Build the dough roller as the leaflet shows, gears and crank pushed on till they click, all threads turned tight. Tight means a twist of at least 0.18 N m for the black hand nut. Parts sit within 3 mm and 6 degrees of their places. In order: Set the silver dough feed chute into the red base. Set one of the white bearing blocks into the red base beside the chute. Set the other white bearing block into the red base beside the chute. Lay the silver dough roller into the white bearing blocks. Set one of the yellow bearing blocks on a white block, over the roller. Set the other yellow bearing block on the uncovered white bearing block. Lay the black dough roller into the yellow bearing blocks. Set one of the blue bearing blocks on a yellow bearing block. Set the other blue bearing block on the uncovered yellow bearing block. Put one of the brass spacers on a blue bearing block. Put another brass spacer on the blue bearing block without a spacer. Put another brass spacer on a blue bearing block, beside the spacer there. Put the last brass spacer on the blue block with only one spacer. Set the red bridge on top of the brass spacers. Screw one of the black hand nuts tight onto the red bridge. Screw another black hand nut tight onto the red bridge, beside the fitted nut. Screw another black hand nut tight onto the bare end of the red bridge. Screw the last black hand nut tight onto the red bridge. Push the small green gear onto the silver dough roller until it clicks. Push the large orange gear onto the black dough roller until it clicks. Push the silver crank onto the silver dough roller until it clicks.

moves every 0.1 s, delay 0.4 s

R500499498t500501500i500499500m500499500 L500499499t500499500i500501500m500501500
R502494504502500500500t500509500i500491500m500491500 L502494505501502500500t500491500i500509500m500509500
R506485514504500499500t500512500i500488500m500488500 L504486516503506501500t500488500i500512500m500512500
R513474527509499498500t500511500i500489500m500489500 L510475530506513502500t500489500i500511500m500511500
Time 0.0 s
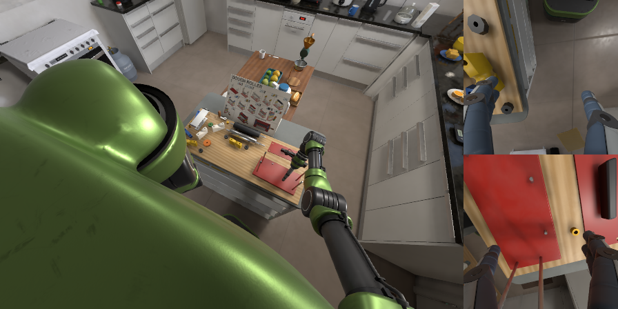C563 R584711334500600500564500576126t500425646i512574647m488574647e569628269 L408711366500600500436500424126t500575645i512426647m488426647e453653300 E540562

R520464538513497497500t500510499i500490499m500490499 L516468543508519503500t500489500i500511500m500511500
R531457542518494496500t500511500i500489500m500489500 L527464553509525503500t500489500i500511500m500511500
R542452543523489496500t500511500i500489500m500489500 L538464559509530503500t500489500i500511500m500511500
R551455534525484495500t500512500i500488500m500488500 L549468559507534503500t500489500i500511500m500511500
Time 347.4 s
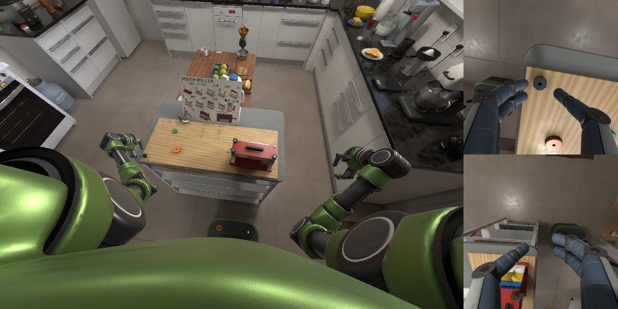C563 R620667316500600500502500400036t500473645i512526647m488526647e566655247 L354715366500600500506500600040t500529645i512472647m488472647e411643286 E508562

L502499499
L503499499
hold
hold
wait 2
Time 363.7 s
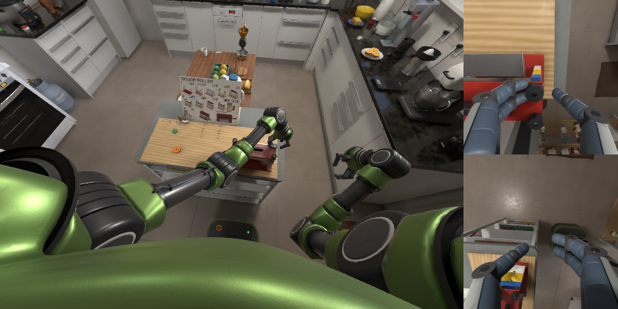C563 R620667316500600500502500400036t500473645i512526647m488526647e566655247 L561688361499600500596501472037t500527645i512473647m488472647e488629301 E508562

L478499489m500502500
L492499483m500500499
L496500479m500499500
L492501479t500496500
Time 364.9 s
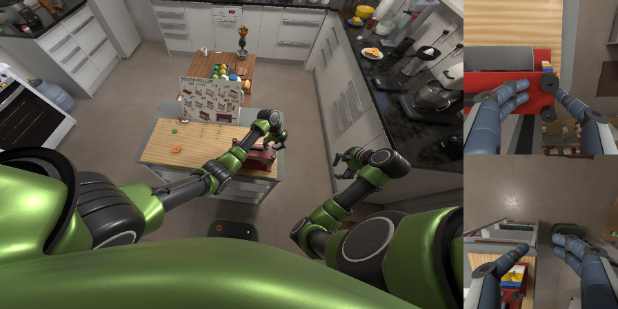C563 R619667316500600500502500400036t500473645i512526647m488526647e565655247 L556688356500600500596500472036t500527646i512474647m488474647e482636295 E508562

L504499524i500505499
L502498518
Li500502500
Li500499500m500504499
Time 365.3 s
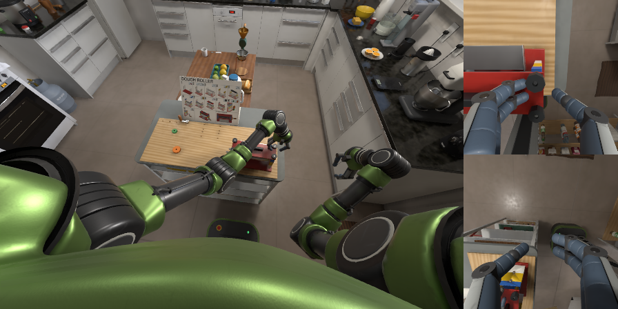C563 R620668316500600500502500400036t500473645i512526647m488526647e565655247 L560688357499600500596501472037t500526645i512470647m488474647e486633298 E508562

Li500499500
Lm500504499
L499499499
L504499502m500505499
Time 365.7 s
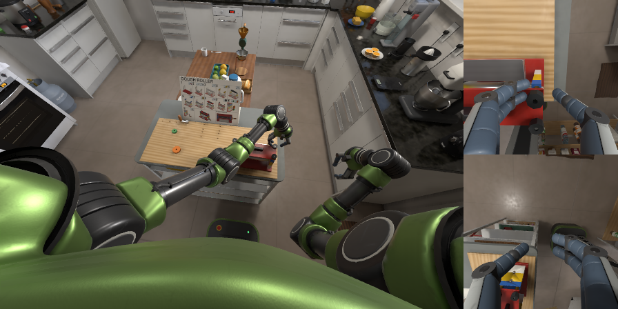C563 R620668316500600500502500400036t500473645i512526647m488526647e566655247 L562688364499600500596501472037t500527645i512475646m488471647e489627303 E508562

L509499506
L497499506
L474499503m500506499
L467500496
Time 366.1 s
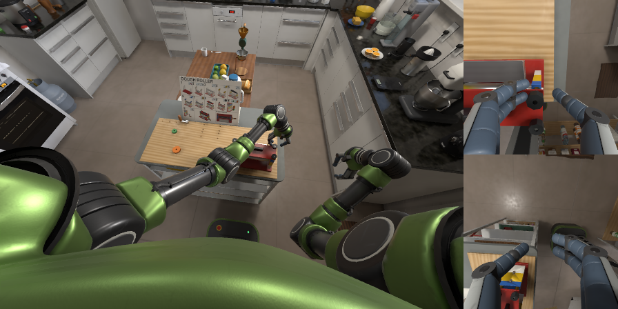C563 R620667316500600500502500400036t500473645i512526647m488526647e565655247 L562688364500600500596500472037t500527645i512474646m488472647e489627303 E508562

L478499489m500500501
L493498484m500498500
L497499479m500497500
L492500479m500498500
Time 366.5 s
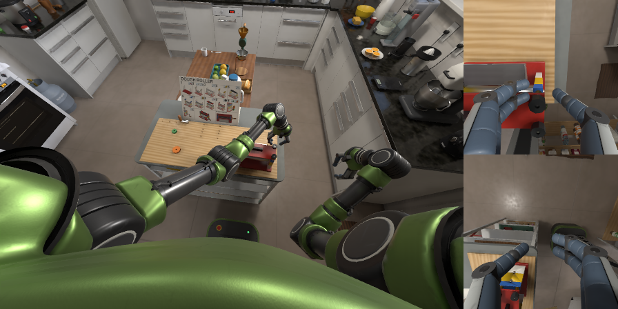C563 R619668316500600500502500400036t500473645i512526647m488526647e565655247 L559688366499600500596500472035t500527645i512474646m488476646e488626304 E508562

L486500482t500495499
L497500481t500494499
L517500477t500493499
L524500483t500493499
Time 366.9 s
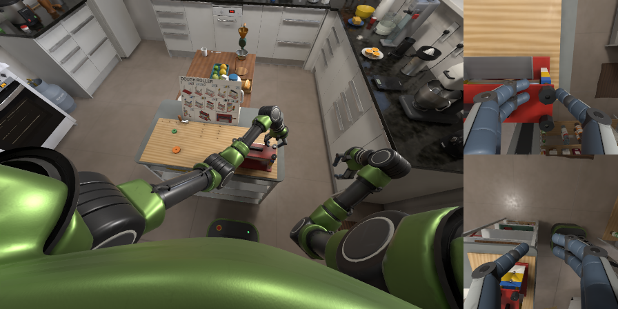C563 R619668315500600500502500400036t500473645i512526647m488526647e565655246 L556687361500600500596500472040t500531646i512474646m488475646e484632299 E508562

L515499497t500499500
L505499512t500502500
L504499520t500502501
L505499523i500503500
